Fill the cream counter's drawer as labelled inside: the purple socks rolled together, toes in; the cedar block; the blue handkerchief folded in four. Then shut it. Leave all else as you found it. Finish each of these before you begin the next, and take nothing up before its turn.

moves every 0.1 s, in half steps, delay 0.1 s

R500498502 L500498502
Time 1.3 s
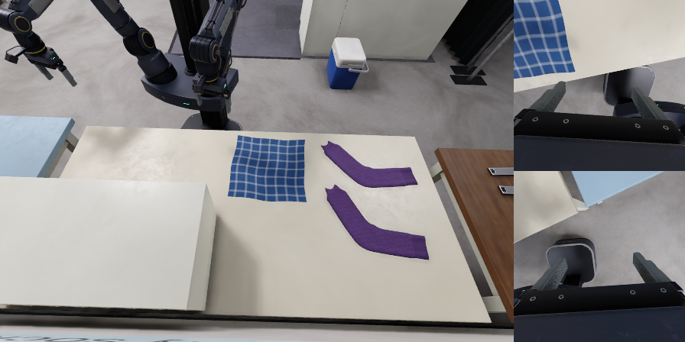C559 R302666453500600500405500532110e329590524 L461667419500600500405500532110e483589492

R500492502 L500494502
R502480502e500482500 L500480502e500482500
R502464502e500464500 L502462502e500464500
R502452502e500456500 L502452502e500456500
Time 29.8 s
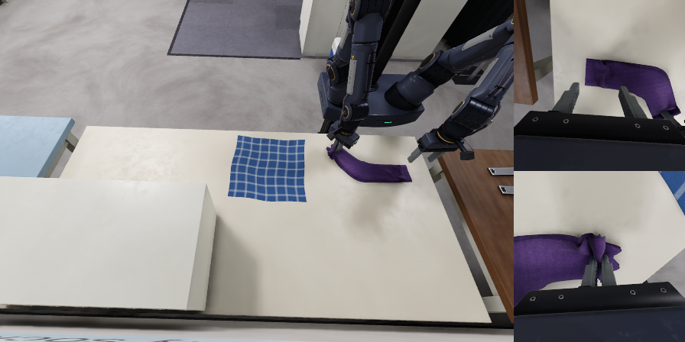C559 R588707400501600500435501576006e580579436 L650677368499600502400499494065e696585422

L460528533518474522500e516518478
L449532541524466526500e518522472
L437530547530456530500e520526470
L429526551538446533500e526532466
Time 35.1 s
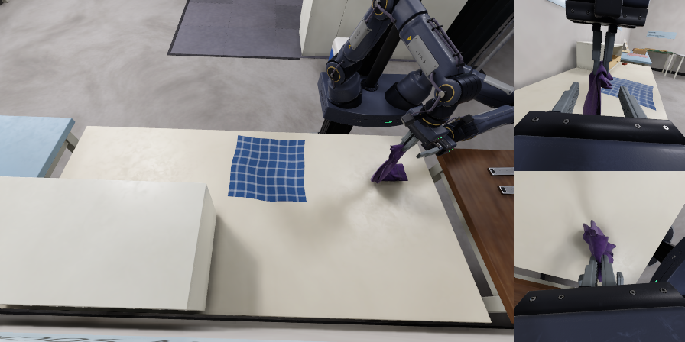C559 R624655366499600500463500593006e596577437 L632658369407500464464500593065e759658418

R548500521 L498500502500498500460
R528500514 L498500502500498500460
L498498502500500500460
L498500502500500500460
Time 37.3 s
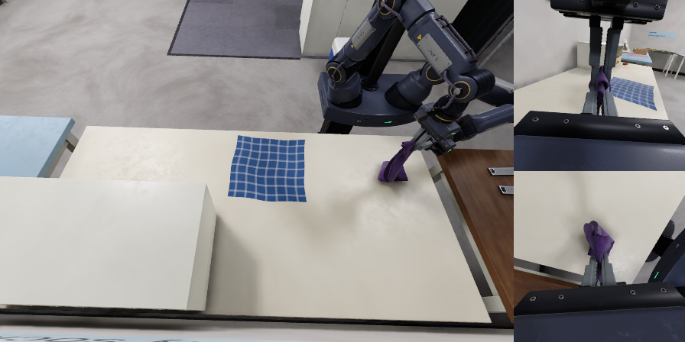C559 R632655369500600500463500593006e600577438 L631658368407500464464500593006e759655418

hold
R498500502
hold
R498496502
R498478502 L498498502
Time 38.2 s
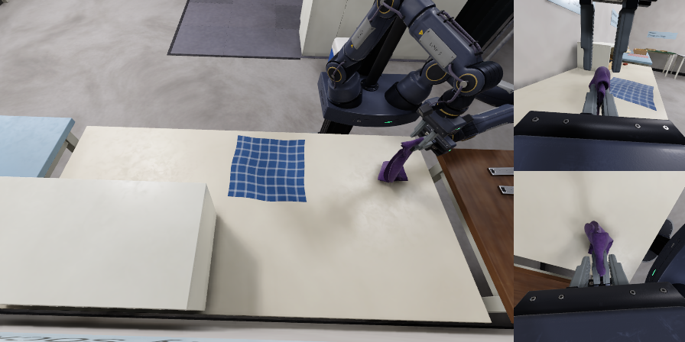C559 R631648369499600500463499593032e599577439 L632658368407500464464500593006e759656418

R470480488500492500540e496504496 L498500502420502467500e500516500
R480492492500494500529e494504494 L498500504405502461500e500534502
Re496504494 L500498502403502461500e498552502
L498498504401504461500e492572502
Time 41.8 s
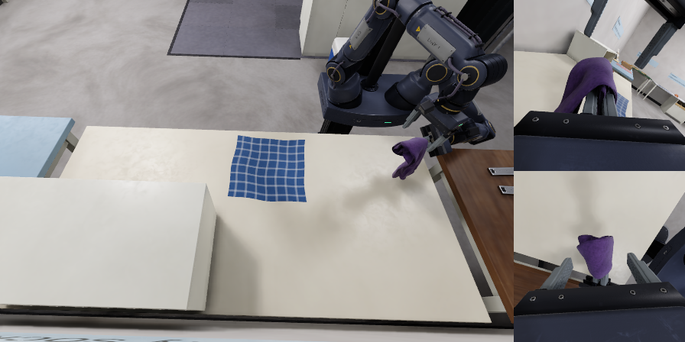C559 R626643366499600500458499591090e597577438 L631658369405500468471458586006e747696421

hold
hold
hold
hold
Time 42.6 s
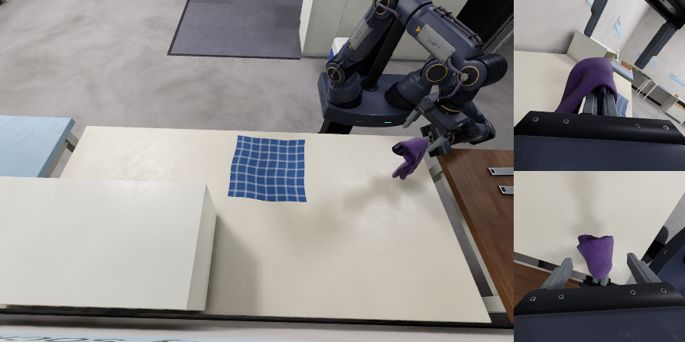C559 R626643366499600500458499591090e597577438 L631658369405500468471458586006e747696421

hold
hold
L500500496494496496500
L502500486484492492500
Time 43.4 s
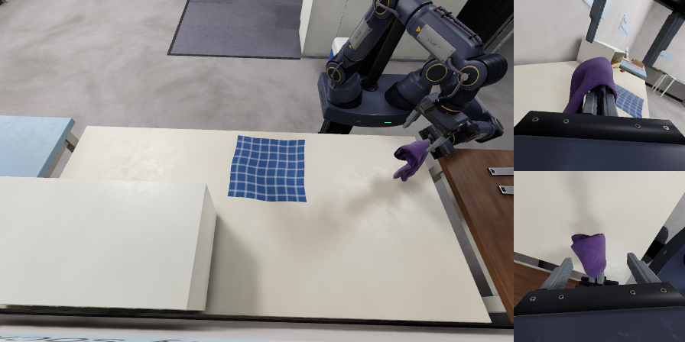C559 R626643366499600500458499591090e597577438 L632658364409501460461476589006e750689419

L502488498446494479500e528422494
L498490508444500477500e526418496
L494496520448506477500e520422498
L494502524454510479500e514430500
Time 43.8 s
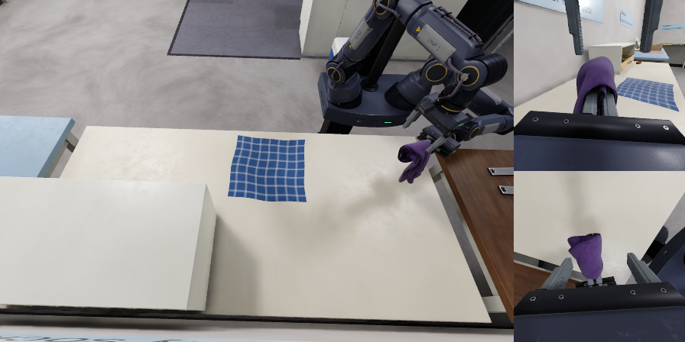C559 R626643366499600500458499591090e597577438 L632657363410498456456518588006e756673417

L494504526464512482500e512440502
L496504522474510486500
L498504514486506490500
L498502508494502494500
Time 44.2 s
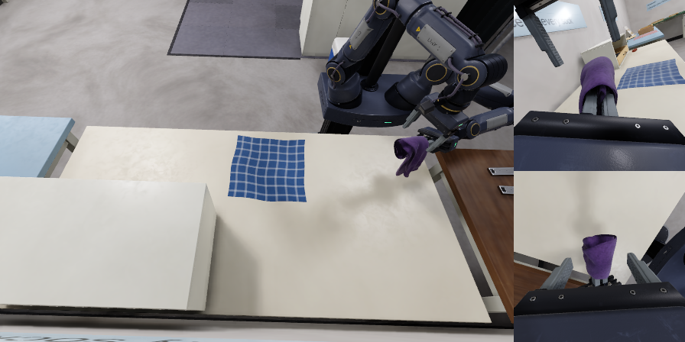C559 R626643366499600500458499591090e597577438 L632658368407499463467547582006e759660418

hold
hold
hold
hold
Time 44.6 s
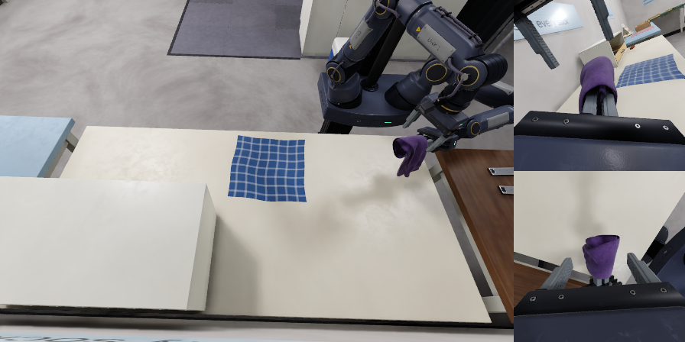C559 R626643366499600500458499591090e597577438 L632658369407500464469550581006e759658418

hold
L498498502498500500500
L498498502496500500500
L500500502494500498500
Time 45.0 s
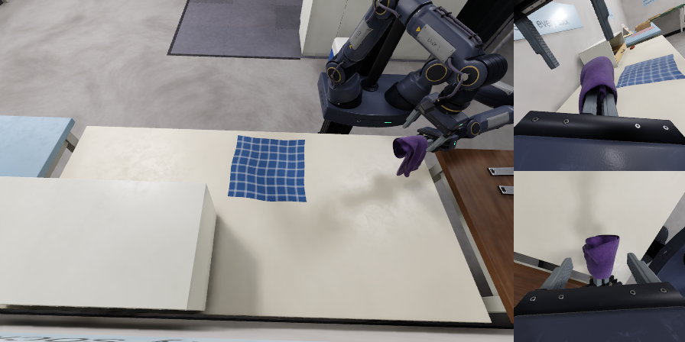C559 R626643366499600500458499591090e597577438 L632658369407500464469550581006e759658418

L500500502492500496500
L498498502490500496500
L498498502488500494500
L498498502482500492500
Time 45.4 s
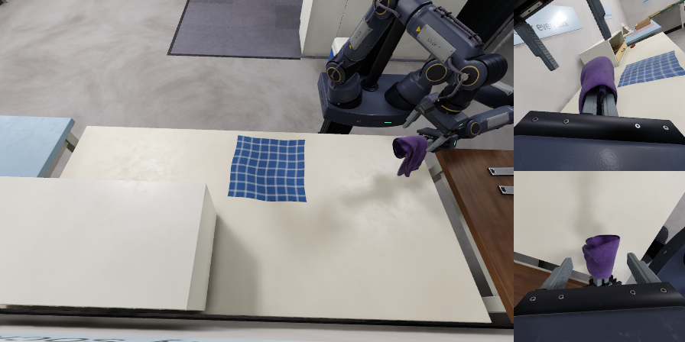C559 R626643366499600500458499591090e597577438 L632658369407500464470554578006e759659418

L498498502476500490500
L498498502472500488500
L500498502464500486500
L500500502456500483500
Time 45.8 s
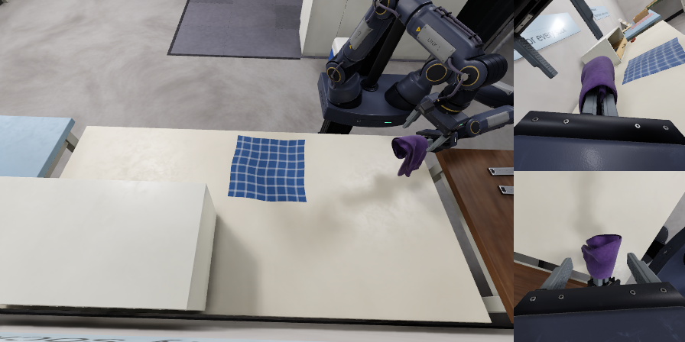C559 R626643366499600500458499591090e597577438 L632658368407500464474568568006e759658418

L498500502448500479500
L498498502438502477500
L498498502428502473500
L500500502422500471500
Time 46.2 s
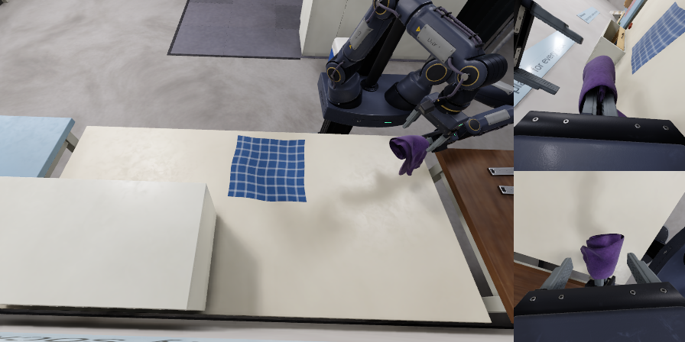C559 R626643366499600500458499591090e597577438 L632658369407500464486592536006e759658418

L498500502420498469500
L498498502416500467500
L498498502416500467500
L500498502418500469500
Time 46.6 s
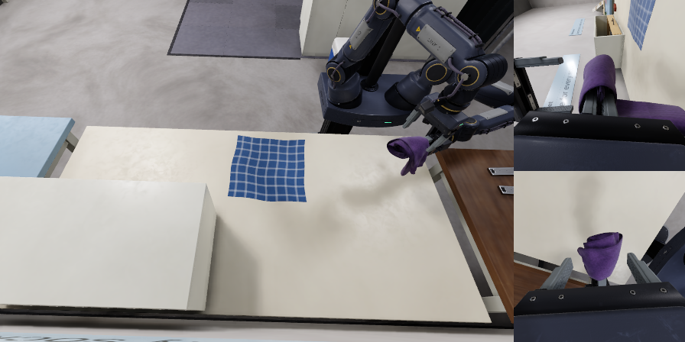C559 R626643366499600500458499591090e597577438 L632658369407500464509597477006e759658418

L498498504422500471500
L498498502428500471500
L498500502438500475500
L500500502446500479500
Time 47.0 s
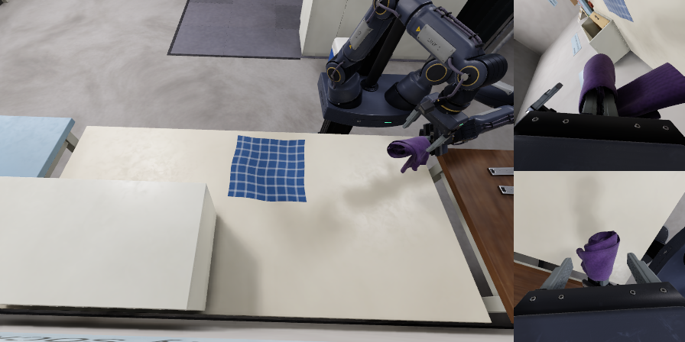C559 R626643366499600500458499591090e597577438 L632658369407500464528564428006e759657418

L500500502450500481500
L498498502458500485500
Re502500496 L498498502468500488500e498506498
L498498502474500490500
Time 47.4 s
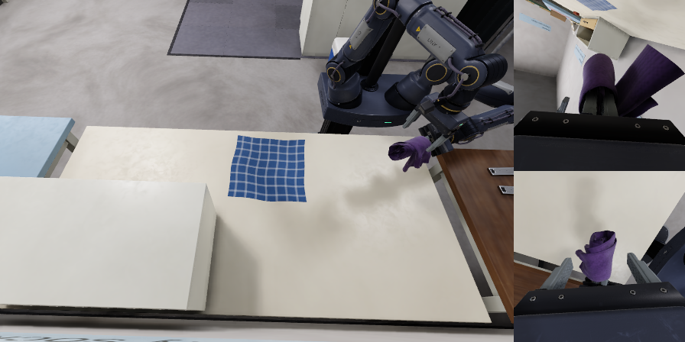C559 R626643366499600500458499591090e597577438 L632658368407500464534529411006e759657418

L498498502480500492500e498506502
L496498502486500494500
L498500502490500496500
L498500504492500496500
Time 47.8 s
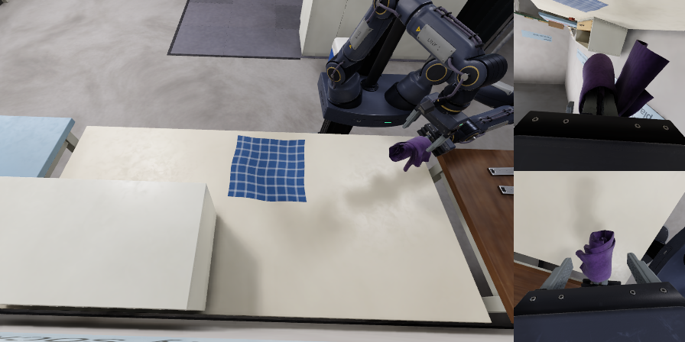C559 R626643366499600500458499591090e597577438 L632658368407500464536513408006e759658418

L498498504494500498500
hold
hold
hold
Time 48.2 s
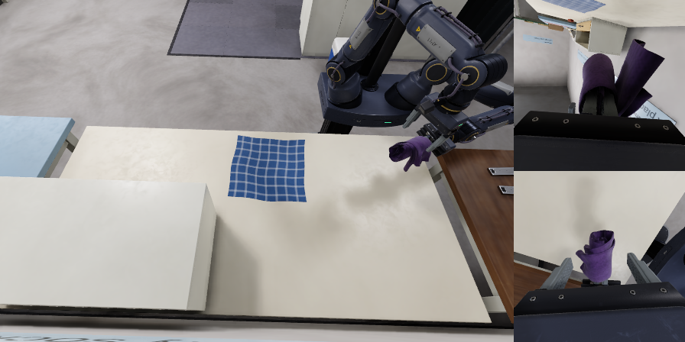C559 R626643366499600500458499591090e597577438 L632658368407500464536509407006e759658418

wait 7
B500499500
B500498500
B500497500
R498498502 B500495500
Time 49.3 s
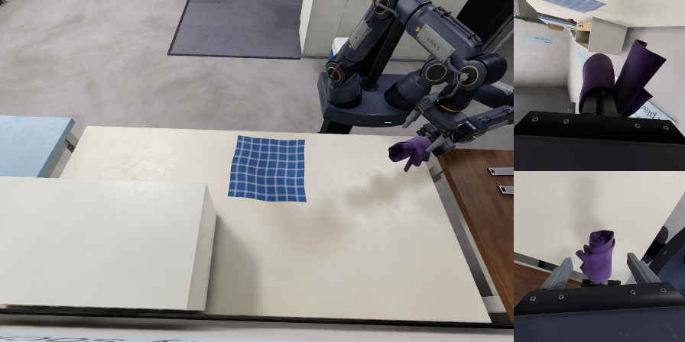C559 R626643366499600500458499591090e596577438 L631658368407500464536509407006e759658418

B500494500
B500493500
B500492500
B500491500
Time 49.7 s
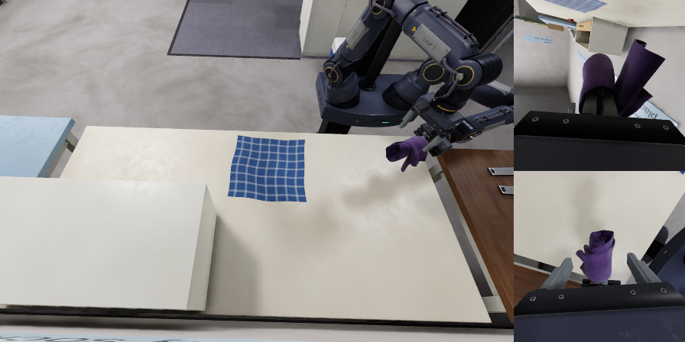C559 R623643366499600500458499591090e594577438 L629658368407500464536509407006e756659418

B500491500
B500491500
B500490500
B500490500
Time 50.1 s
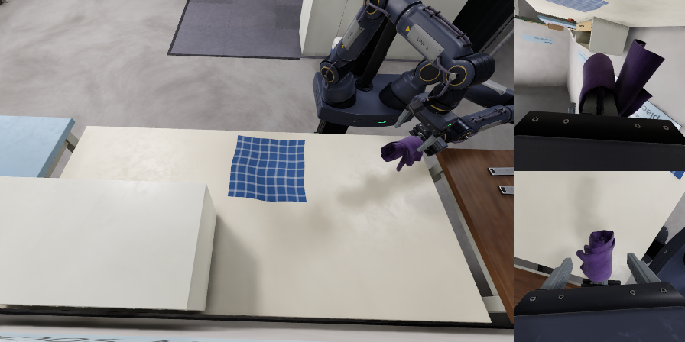C559 R619643366499600500458499591090e590577438 L624658369407500464536509407006e752659418

B500490500
B500489500
B500489500
B500490500
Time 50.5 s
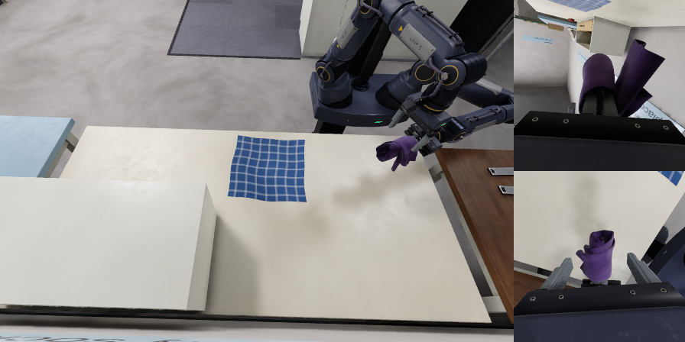C559 R615643366499600500458499591090e585577438 L620658369407500464536509407006e748659418

B500491500
B500492500
B500492500
B500493500
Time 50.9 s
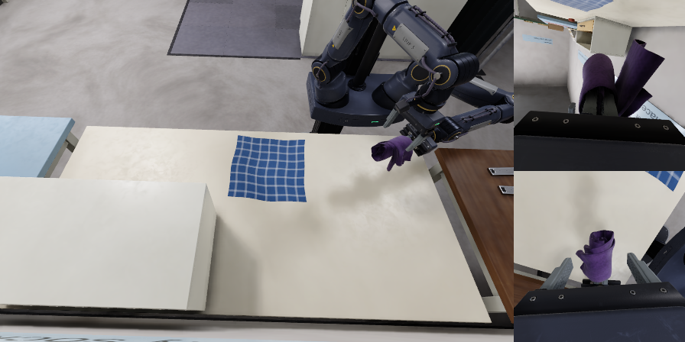C559 R611643366499600500458499591090e581577438 L616658369407500464536509407006e744659418

B500494500
B500495500
B500497500
B500498500
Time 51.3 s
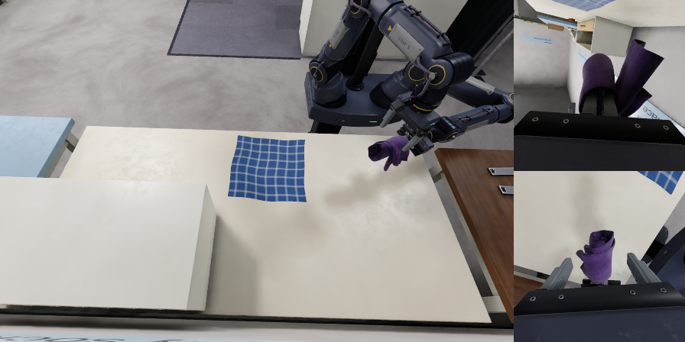C559 R608643366499600500458499591090e579577438 L613658369407500464536509407006e741659418

hold
B500499500
B501498500
B501497500
